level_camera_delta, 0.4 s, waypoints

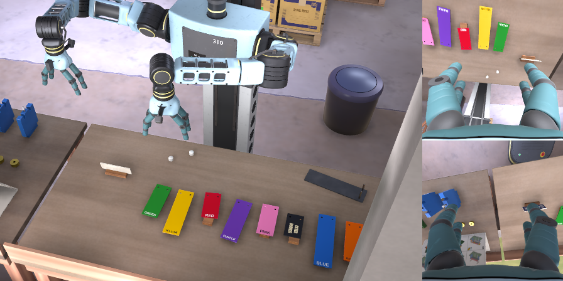R -487 1088 1327, 0 100 0, 92 0 -39, 112, tips 19 -66 131, 19 66 131, -19 66 131, -19 -66 131. L -126 1050 1071, 0 100 0, -99 0 14, 105, tips 19 61 132, 19 -60 132, -19 -60 132, -19 60 132. Base. Camera 1352, 0 72 70, 100 0 0

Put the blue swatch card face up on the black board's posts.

R501500500500500500500 L601546465500427499486t500498499i500501500m500501500r500499500 B500500500
